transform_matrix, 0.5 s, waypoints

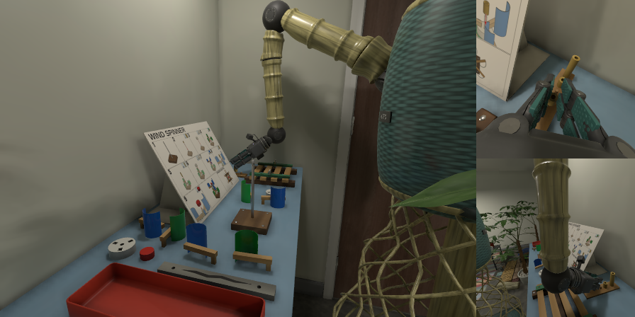R 657 -408 65, 80 13 -58, 16 -99 -1, 16. Base. Camera 474 652 344, 16 -96 -23, -99 -16 0
matrix: 0.574 0.156 0.804 0.657 0.084 -0.988 0.132 -0.408 0.814 -0.008 -0.580 0.065; gripper: 0.016
base: 0.000 0.000 0.000

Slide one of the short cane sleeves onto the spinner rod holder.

matrix: 0.436 0.660 0.612 0.604 0.381 -0.751 0.539 -0.289 0.816 -0.002 -0.579 0.134; gripper: 0.000
